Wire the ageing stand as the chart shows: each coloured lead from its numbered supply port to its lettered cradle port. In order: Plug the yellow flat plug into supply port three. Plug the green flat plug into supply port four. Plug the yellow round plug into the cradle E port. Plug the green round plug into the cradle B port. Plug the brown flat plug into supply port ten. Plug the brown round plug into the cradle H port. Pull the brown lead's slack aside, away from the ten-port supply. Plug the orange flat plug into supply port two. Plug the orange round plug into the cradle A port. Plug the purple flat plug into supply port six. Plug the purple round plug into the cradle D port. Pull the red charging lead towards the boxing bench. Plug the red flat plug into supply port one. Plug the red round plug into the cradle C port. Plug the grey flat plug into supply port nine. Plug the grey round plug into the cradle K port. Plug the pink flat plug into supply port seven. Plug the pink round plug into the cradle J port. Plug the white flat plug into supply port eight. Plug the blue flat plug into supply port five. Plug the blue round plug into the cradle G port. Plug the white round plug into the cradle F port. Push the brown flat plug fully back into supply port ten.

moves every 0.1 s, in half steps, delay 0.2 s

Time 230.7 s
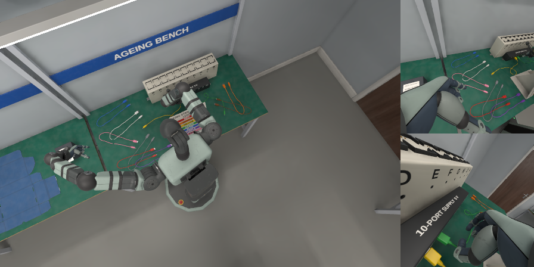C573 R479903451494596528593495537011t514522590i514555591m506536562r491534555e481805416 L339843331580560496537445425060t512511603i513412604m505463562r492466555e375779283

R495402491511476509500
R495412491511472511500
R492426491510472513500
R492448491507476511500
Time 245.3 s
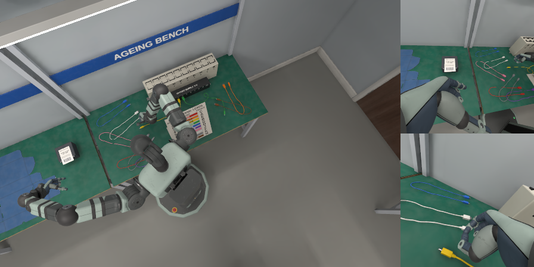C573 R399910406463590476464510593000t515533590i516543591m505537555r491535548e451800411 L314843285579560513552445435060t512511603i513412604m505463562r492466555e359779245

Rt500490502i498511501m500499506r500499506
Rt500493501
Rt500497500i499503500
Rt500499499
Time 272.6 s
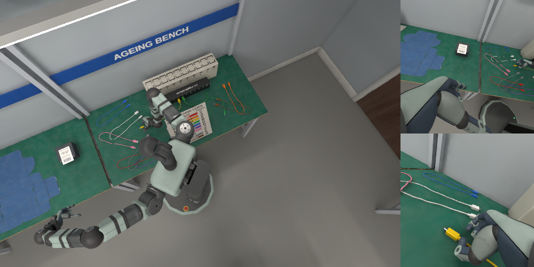C573 R402928404461590478450500587007t515525590i515554591m505536562r492534555e437818413 L335843249573560534568445451060t512511603i513412604m505463562r492466555e389779223

hold
Ri500499500
R503500501t500504500i500495500
Rt500505500
Ri500495500
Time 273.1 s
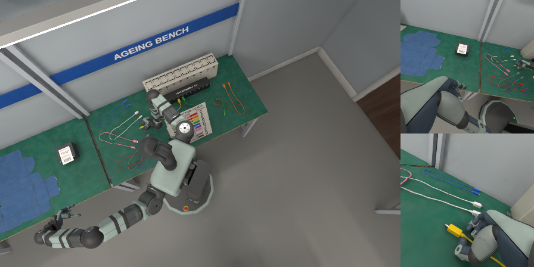C573 R402930404461590478450500587008t514525590i515554591m505537562r492534556e437821413 L335843249573560534568445451060t512511603i513412604m505463562r492466555e389779223

Ri501495500
Ri501495500
Rt500502500i501495500
Rt500503500i500496500
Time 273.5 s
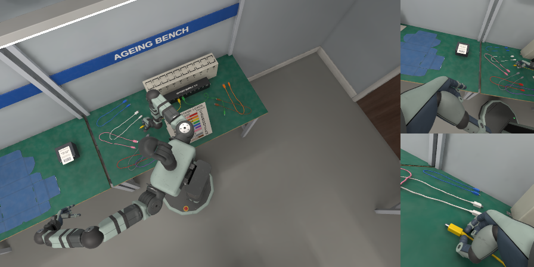C573 R402931404461590478450500587001t515529590i515548592m505537562r492534556e437821413 L335843249573560534568445451060t512511603i513412604m505463562r492466555e389779223

Rt500501499i500499499
Rt501506497i501494496m500500498r500500498
Rt501510495i502490494m500500497
Rt501510495i502490494r500500497
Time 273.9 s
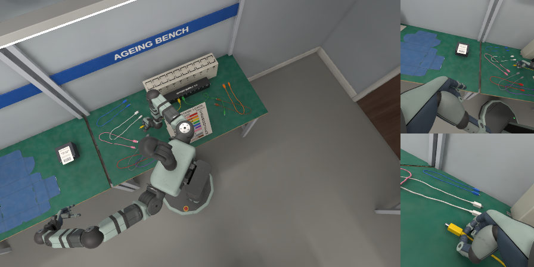C573 R402930404461590478450500587000t514530591i516545592m505537562r492534556e437821413 L335843249573560534568445451060t512511603i513412604m505463562r492466555e389779223

Rm500500497
Rt501509496i501492496r500500498
Rt501506497i501495497m500500497r500500498
Rt501505498i500496498r500500498
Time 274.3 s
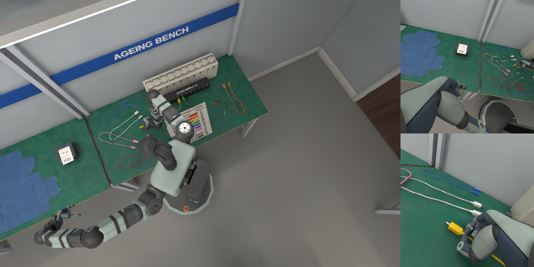C573 R402931404461590478450500587000t515531590i516544591m505537559r492534553e437821413 L335843249573560534568445451060t512511603i513412604m505463562r492466555e389779223

Rm500500497r500500498
Rr500500498
Rm500500498r500501498
hold
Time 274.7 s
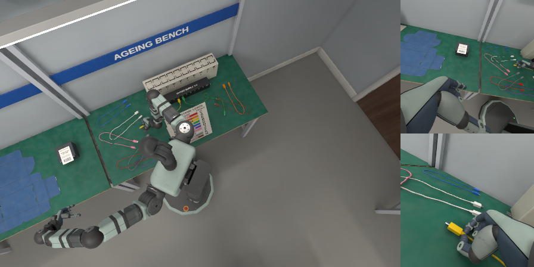C573 R402930404461590478450500587000t514531591i516544592m505537555r492534550e437821413 L335843249573560534568445451060t512511603i513412604m505463562r492466555e389779223

hold
Ri501494497m500501499r500501499
Rt501506497
Rm500501499r500501499
Rr500501499
